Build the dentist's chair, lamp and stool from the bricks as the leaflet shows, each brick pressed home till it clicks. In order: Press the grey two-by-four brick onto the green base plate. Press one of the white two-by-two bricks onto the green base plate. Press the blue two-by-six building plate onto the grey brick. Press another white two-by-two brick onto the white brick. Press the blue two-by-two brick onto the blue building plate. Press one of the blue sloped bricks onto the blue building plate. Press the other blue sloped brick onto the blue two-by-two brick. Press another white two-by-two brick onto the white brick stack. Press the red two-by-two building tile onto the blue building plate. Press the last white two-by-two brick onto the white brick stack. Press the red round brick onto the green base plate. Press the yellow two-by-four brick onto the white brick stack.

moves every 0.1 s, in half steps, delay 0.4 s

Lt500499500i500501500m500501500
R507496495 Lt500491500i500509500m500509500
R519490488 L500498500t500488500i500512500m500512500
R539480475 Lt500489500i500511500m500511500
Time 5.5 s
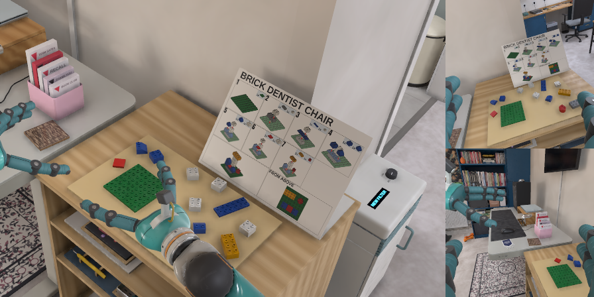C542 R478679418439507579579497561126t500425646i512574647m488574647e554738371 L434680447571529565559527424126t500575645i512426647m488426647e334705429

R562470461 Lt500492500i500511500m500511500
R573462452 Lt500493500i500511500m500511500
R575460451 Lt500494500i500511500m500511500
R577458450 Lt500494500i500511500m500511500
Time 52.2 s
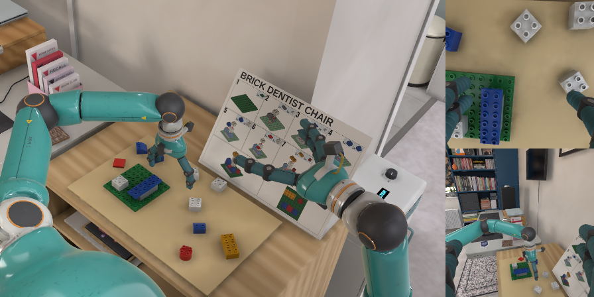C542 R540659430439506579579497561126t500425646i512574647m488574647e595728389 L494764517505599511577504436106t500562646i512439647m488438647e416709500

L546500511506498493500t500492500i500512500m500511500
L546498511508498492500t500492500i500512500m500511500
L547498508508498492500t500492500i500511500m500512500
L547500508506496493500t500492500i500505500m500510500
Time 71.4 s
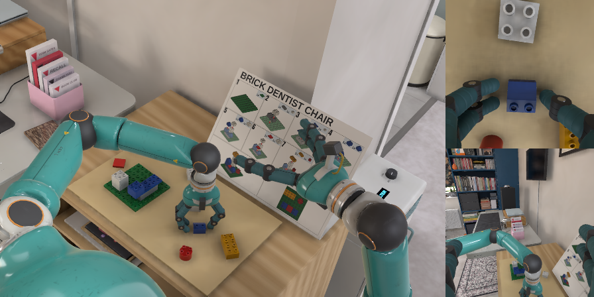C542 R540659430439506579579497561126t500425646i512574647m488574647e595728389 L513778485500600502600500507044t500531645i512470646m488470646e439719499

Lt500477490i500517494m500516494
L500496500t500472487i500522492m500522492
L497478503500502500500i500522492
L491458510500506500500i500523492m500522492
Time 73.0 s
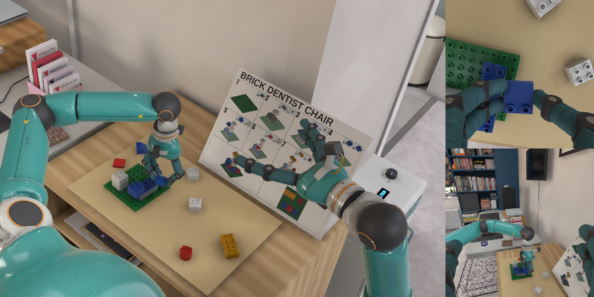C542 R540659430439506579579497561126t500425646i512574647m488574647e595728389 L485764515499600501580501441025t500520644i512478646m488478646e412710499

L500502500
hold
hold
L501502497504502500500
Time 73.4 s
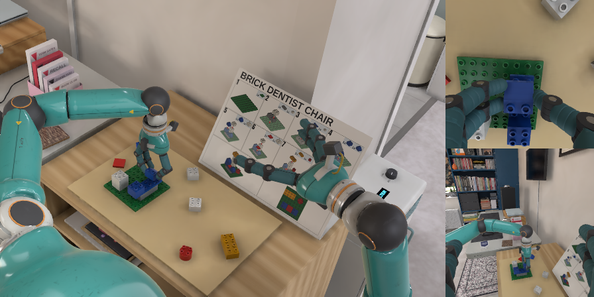C542 R540659430439506579579497561126t500425646i512574647m488574647e595728389 L481767519499600501574501433025t500520644i512478646m488478646e409711499

L503504497508504499500
L502506495511506500500
L503506497509504501500
L503506497504502500500
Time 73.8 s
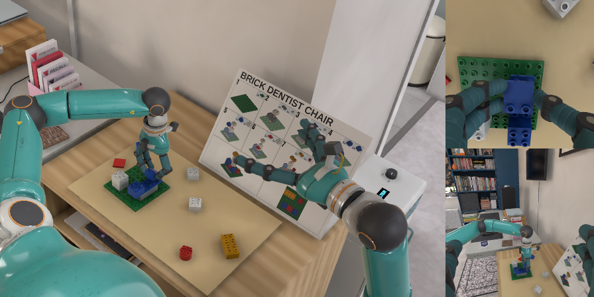C542 R540659430439506579579497561126t500425646i512574647m488574647e595728389 L481767519499600502574503433025t500520644i512478646m488478646e409711499

L502508499
L500508500
L500508500
hold
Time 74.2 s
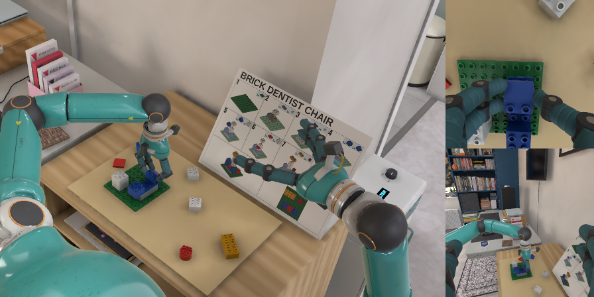C542 R540659430439506579579497561126t500425646i512574647m488574647e595728389 L482768519499600508572507431025t500520644i512478646m488478646e409711499

hold
hold
L500506500
L500510500
L500514500
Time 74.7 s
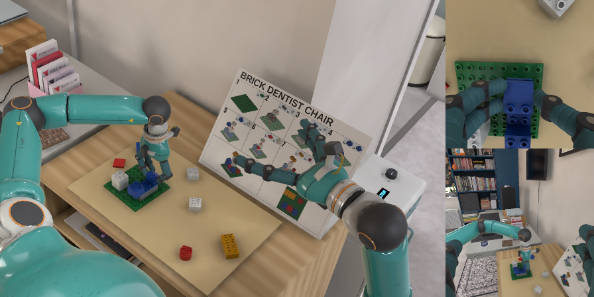C542 R540659430439506579579497561126t500425646i512574647m488574647e595728389 L482770519499600508572507431025t500520644i512478646m488478646e409711499

L500518500
L498520501
L497520499
Lt500475489i500523491
Lt500474488i500522492
hold
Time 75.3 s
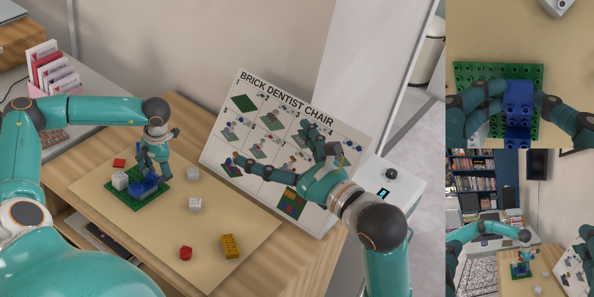C542 R540659430439506579579497561126t500425646i512574647m488574647e595728389 L482771519499600509572507431025t500520644i512478646m488478646e409712499

hold
L498510501t500486495i500512497m500511497
L498504501t500501500i500501500m500501500
L500502500t500501500i500499500m500499500
L500502500t500502500i500497500m500498500
Lt500503500i500496500m500496500
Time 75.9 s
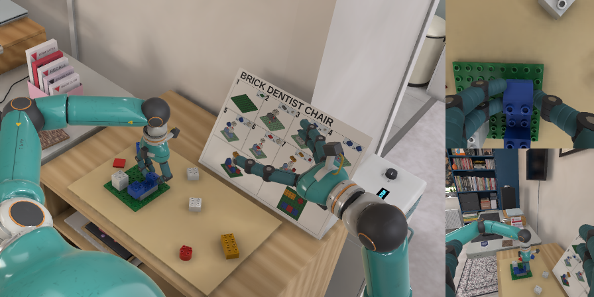C542 R540659429439506579579497561126t500425646i512574647m488574647e595728389 L482771519499600509572507431025t500520644i512478646m488478646e409712499

Lt500503500
hold
Lt500503500i500498500
L500494500t500505501i500497500m500497500e497490499
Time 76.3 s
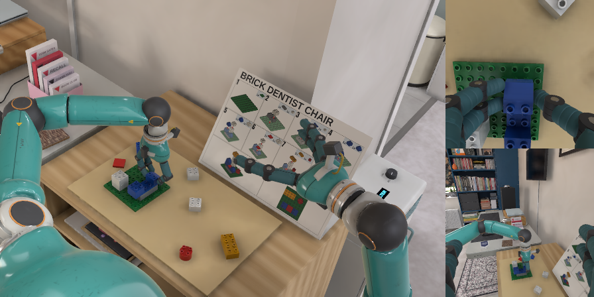C542 R540659430439506579579497561126t500425646i512574647m488574647e595728389 L482771519499600508572507431030t500523644i512475647m488476646e409712499

L499472503500502500500t500505501i500497500
L496452512500506500500t500504501m500497501
L484462546496520502500
L472482579494536502500
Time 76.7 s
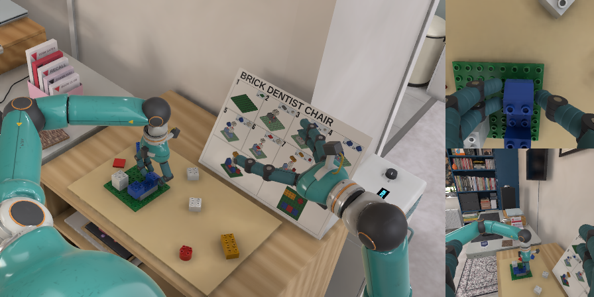C542 R540659430439506579579497561126t500425646i512574647m488574647e595728389 L482770519499600508572507431038t500527644i512472647m488473646e409711499

L468502598494546500500t500501500
L465514603494548500500
L464520606494550502500
L465522602496548502500
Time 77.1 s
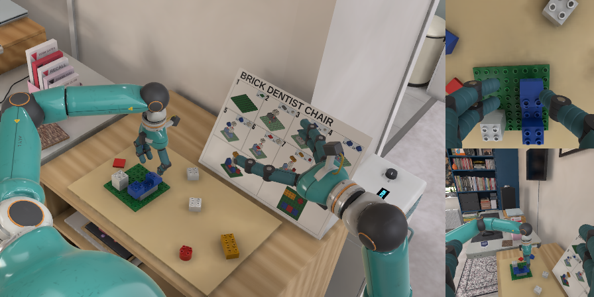C542 R540659430439506579579497561126t500425646i512574647m488574647e595728389 L479763525499600507564506423044t500531645i512470647m488470647e409708499

L474528578498538501500
L482530549498524501500
L490520524500512500500
L497508508
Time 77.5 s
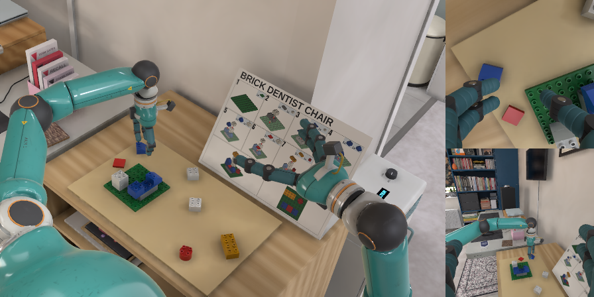C542 R540659430439506579579497561126t500425646i512574647m488574647e595728389 L472766547500600501533501406044t500531645i512470647m488470647e413711499

hold
hold
L503514497503500501500
L505530496
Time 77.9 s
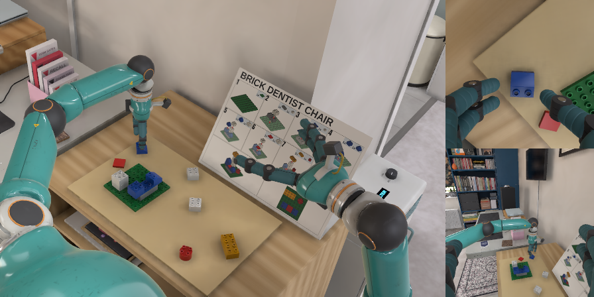C542 R540659430439506579579497561126t500425646i512574647m488574647e595728388 L469771557500600499518499402045t500531645i512470647m488470647e420714500

L501534497503500501500
L499530498
L499518498
hold
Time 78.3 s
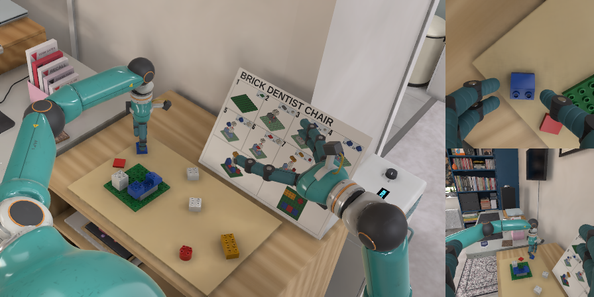C542 R540659430439506579579497561126t500425646i512574647m488574647e595728389 L469773556499600500518500402045t500532645i512470647m488470647e419714500

hold
Lt500496500i500504500m500505500
Lt500488500i500512500m500513500
Lt500488500i500512500
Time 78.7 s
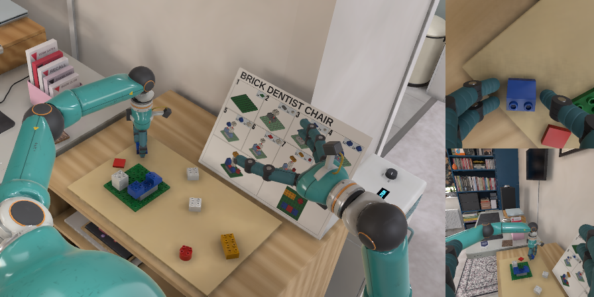C542 R540659430439506579579497561126t500425646i512574647m488574647e595728389 L469778556499600501518501402045t500532645i512470647m488470647e419717500

Lt500496499i500503499m500504499
Lt500487495i500510496m500510496
L500502500t500477489i500518493m500518492
L500498500t500472487i500522492m500522491
L500476496500498500500
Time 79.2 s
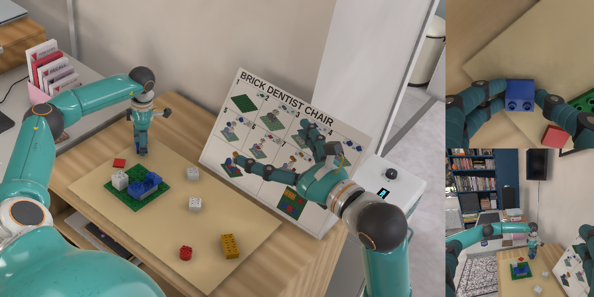C542 R540659430439506579579497561126t500425646i512574647m488574647e595728389 L469778556499600501518501402028t500524646i512478647m488478647e419717500

L501454487500494500500m500522492
L501450456500482500500
L504458422498470501500
L502466402497464499500
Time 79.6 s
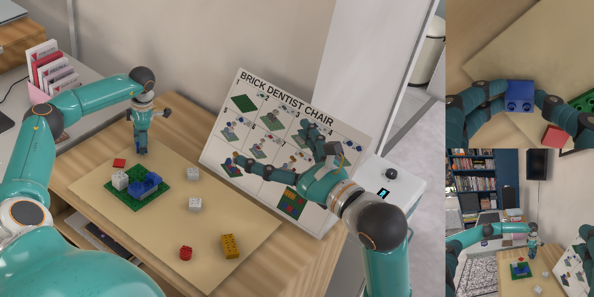C542 R540660430439506579579497561126t500425646i512574647m488574647e595728389 L469777556499600501518501402025t500521644i512479646m488479646e419717500

L503470394499460498500e442470485
L503472393498458501500
L503472394498460501500
L504472396497460499500
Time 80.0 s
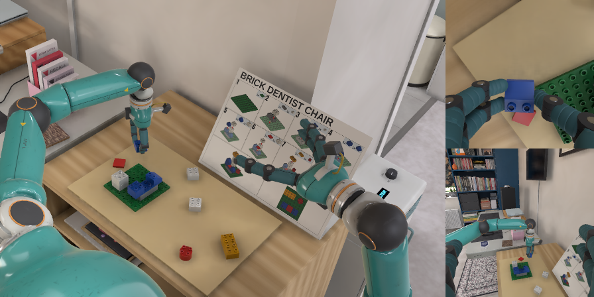C542 R540659430439506579579497561126t500425646i512574647m488574647e595728389 L470767542499600501536502407025t500521644i512479646m488479646e408711499

L503478399497460499500
L502498423497470499500
L502518454497482499500
L500518480
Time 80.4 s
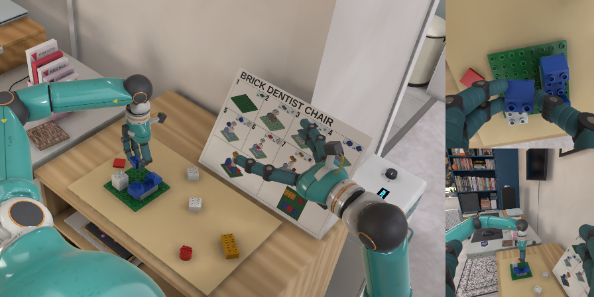C542 R540659430439506579579497561126t500425646i512574647m488574647e595728389 L470761519499600502562502422025t500521644i512479646m488479646e399705495

L500508494498498501500
hold
hold
L502502499503502501500
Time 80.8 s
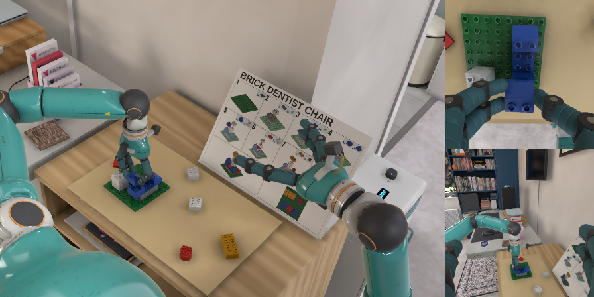C542 R540659430439506579579497561126t500425646i512574647m488574647e595728389 L470762508499600501574501432025t500521644i512479646m488479646e397705494

L504504498503504503500
L504504498506504504500
L502504499
L501506497503502501500
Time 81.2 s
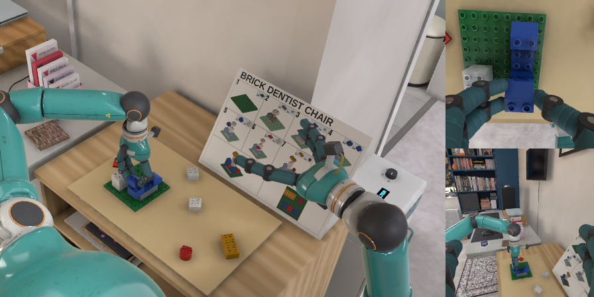C542 R540659430439506579579497561126t500425646i512574647m488574647e595728389 L470762507499600501574501433025t500521644i512479646m488479646e397705495

L499508498
L500508500
L500508500
hold
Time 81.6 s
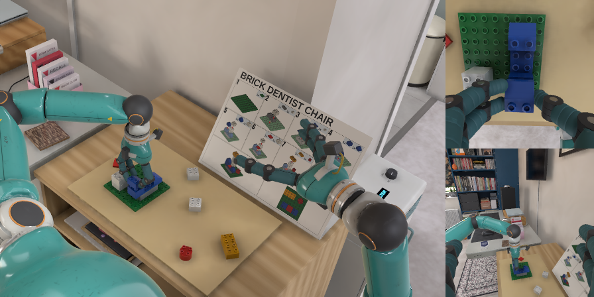C542 R540659430439506579579497561126t500425646i512574647m488574647e595728389 L471764507497600505572505431025t500521644i512479646m488479646e398706495

hold
L500506500
L500510500
L500514500
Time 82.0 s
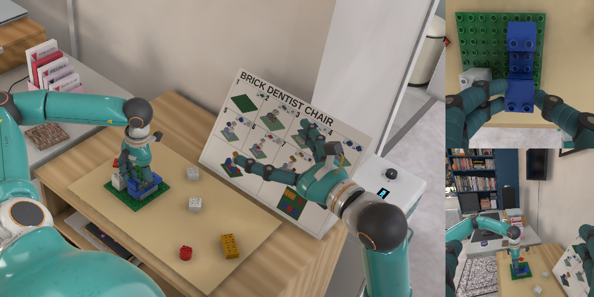C542 R540659430439506579579497561126t500425646i512574647m488574647e595728389 L471765507497600505572506431025t500521644i512479646m488479646e398706495

L500518500
L500520500
L500520500
hold
L498520501
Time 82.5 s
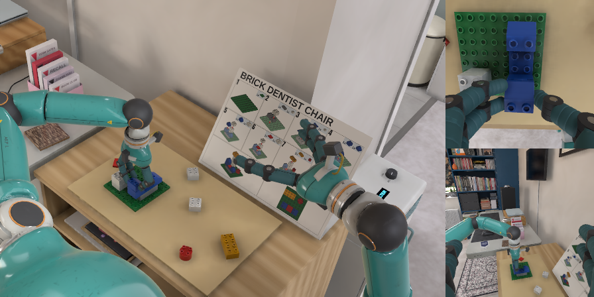C542 R540659430439506579579497561126t500425646i512574647m488574647e595728389 L471766507497600505572506431025t500521644i512479646m488479646e398707495

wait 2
L500510500t500486495i500511497m500512497
L500502500t500501500i500501500m500501500
L500502500t500501500i500499500m500499500
L500500500t500502500i500498500m500498500
Lt500503500i500497500m500497500
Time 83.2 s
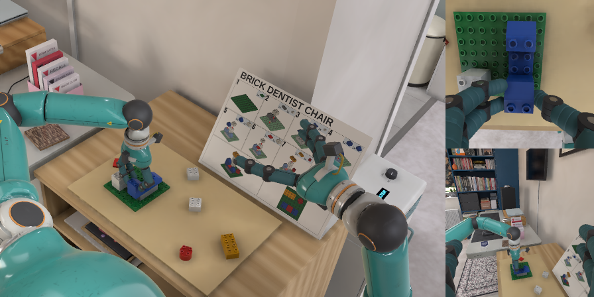C542 R540659429439506579579497561126t500425646i512574647m488574647e595728389 L471766507497600506572506431025t500521644i512478646m488479646e398707495

Lt500503500i500497500m500497500
hold
Lt500502500i500498500m500497500
L500496500t500504501i500496500m500495500
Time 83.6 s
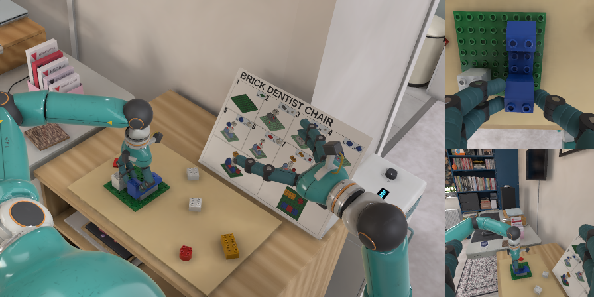C542 R540659430439506579579497561126t500425646i512574647m488574647e595728389 L471766507497600505572506431031t500524644i512476646m488476647e398707495

L502480504500502500500t500505501
L510464509501506497500
L535472527501518491500e518494506
L560492544500532485500e531504511
L571508555500540480500
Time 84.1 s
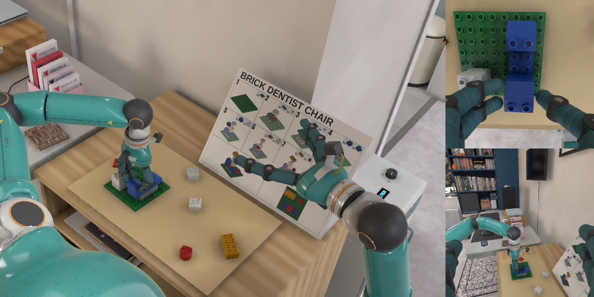C542 R540659430439506579579497561126t500425646i512574647m488574647e595728389 L471765507497600505572506431037t500527644i512473646m488473647e398707495

L573516556504540479500
L573518556507540480500
L575518555509542479500
L575518555510540478500
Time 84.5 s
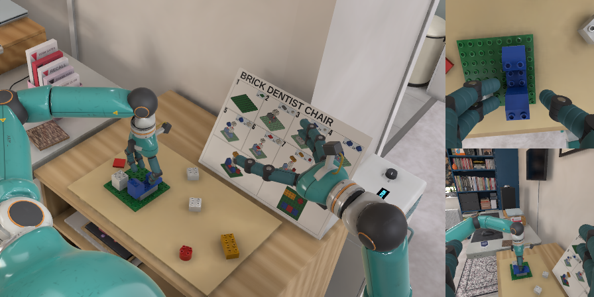C542 R540659430439506579579497561126t500425646i512574647m488574647e595728389 L478760512504600505562501422044t500531645i512470646m488470647e402706497

L570520553510538478500
L551524539508528484500
L529528523507516491500
L513520510
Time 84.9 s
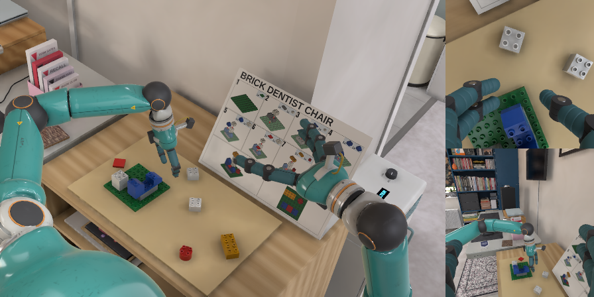C542 R540659430439506579579497561126t500425646i512574647m488574647e595728389 L497764526522598504531497405044t500531645i512470646m488470647e414713500

hold
hold
hold
L501516497
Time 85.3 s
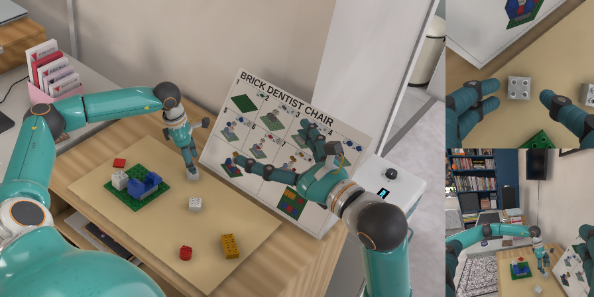C542 R540659430439506579579497561126t500425646i512574647m488574647e595728389 L506769532531595503514499401044t500531645i512470646m488470647e419717500

L501530497502500499500
L502536499
L500532500
L500520500
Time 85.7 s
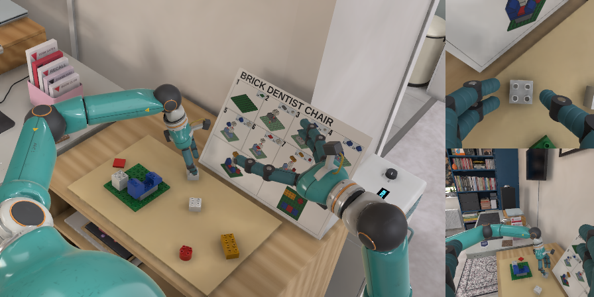C542 R540659430439506579579497561126t500425646i512574647m488574647e595728389 L507770533532595504514500401044t500531645i512470646m488470647e419718500

hold
hold
hold
Lt500492500i500508500m500509500
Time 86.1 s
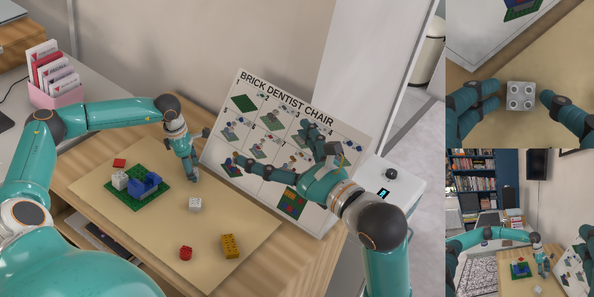C542 R540659430439506579579497561126t500425646i512574647m488574647e595728389 L507777532532595505513500401044t500531645i512470646m488470647e419721500

Lt500489500i500511500m500512500
Lt500489500i500511500m500511500
Lt500493498i500505499m500506498
Lt500484493i500512496m500512495
Lt500474487i500519492m500520491
L500488500t500473487i500521492m500521492
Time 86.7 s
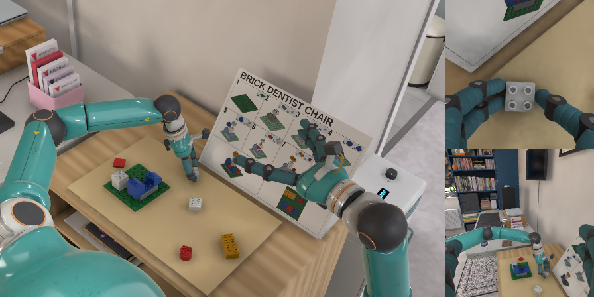C542 R540659430439506579579497561126t500425646i512574647m488574647e595728389 L507777533532595505514500401028t500523646i512478647m488478647e419721500

L500468500t500473487i500522491m500523491
L492448497500496500500t500473488
L477438492501490502500e480462500
L454446484499482503500e456460494
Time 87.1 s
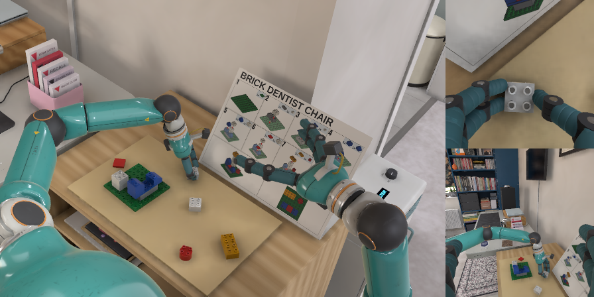C542 R540659430439506579579497561126t500425646i512574647m488574647e595728389 L507777533532595505514500401025t500521644i512479646m488479646e419721500

L430460477499472503500
L410478473499464503500
L403486469499460503500
L404490469498460501500
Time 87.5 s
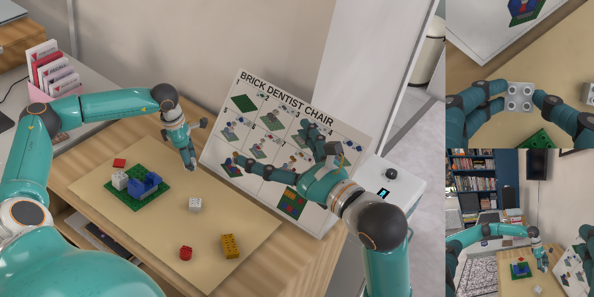C542 R540659430439506579579497561126t500425646i512574647m488574647e595728389 L503766532531595507519501402025t500521644i512479646m488479646e417716500

L404490469498460501500
L403488469500460500500
L404488469500460500500
L419500473499466498500
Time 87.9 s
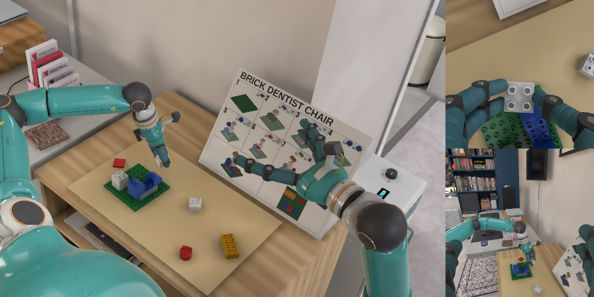C542 R540659430439506579579497561126t500425646i512574647m488574647e595728389 L484761526527595515544501410025t500521644i512479646m488479646e399709496

L450522484499480498500
L475528493500490500500
hold
L499502498
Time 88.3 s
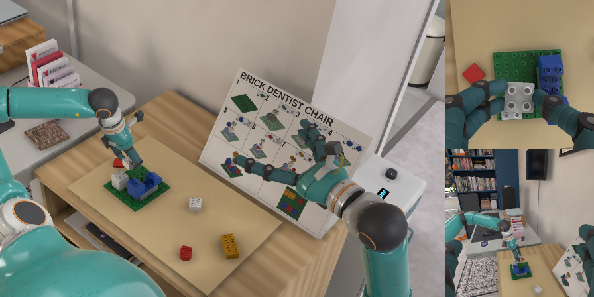C542 R540659430439506579579497561126t500425646i512574647m488574647e595728389 L463759520522595523569501428025t500521644i512479646m488479646e381700485

hold
L500500500
L500504500502500499500
L501510497504498500500
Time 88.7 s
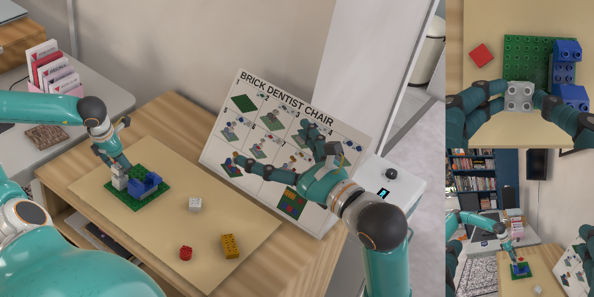C542 R540660430439506579579497561126t500425646i512574647m488574647e595728388 L458763518521595525574501433025t500521644i512479646m488479646e375697481

L502510495506498500500
L500510496
L499508498
L500508500
L500506500
